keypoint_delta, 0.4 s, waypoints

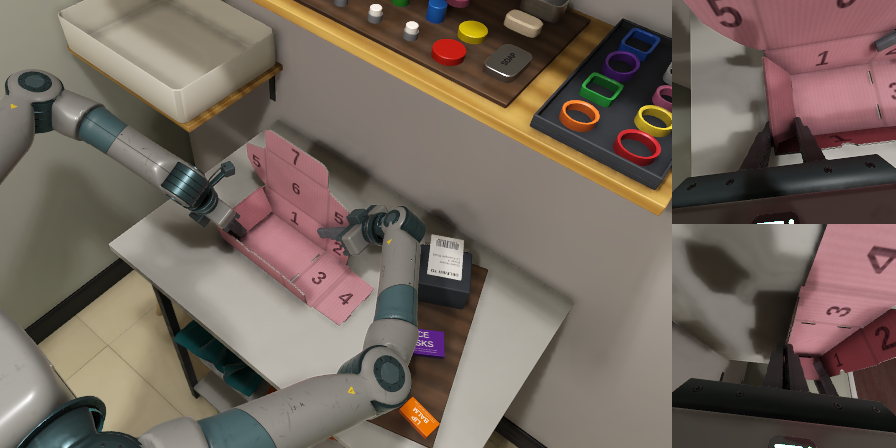R 34 1077 826, -58 67 46, -64 -3 -77, 5. L -185 1099 849, 26 91 32, 77 1 -64, 38. Base. Camera 1142, 4 78 62, 100 -6 0

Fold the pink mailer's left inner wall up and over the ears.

R494507499498500496505501503 L505504496487502513503499499 B500500500
